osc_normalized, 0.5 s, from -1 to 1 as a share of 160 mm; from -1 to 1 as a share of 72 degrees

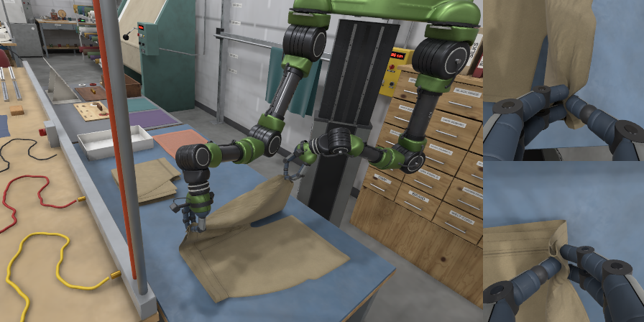R 559 -449 133, -13 -23 -96, -59 -76 26, 0, tips 0 -11 144, 12 5 147, -12 5 146. L 233 -191 187, 17 -43 -89, -57 -78 27, 0, tips 0 11 143, 12 -3 145, -12 -3 145. Base. Camera 1189 -186 737, -86 -17 -47, -24 97 8

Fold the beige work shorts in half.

[-0.015, -0.014, 0.000, 0.000, 0.000, 0.000, 1.00, 0.000, 0.000, 0.000, 0.000, 0.000, 0.000, 0.000, 0.000, 0.000, -0.019, -0.018, 0.003, 0.000, 0.000, 0.000, 1.00, 0.000, 0.000, 0.000, 0.000, 0.000, 0.000, 0.000, 0.000, 0.000, 0.017, 0.018, 0.000]
